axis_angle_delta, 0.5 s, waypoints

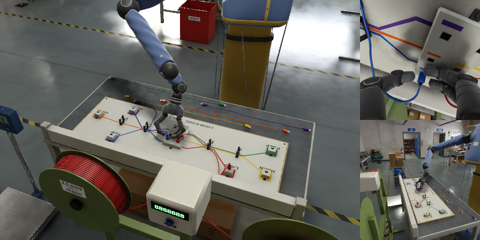R 791 -428 58, 53 -18 -83, 2 98 -19, 23, tips 0 -22 159, 15 16 158, -15 31 160. Base. Camera 1975 -197 1184, -76 -10 -64, -13 99 0

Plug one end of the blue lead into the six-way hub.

position: 0.2 0.2 1.9; rotation: -0.65 -0.20 -0.73 0.2; gripper: 2.7; thumb: 0.0 -0.1 0.0; index: 0.0 0.9 0.3; middle: 0.0 -0.4 0.1
base: 0.0 0.0 0.0
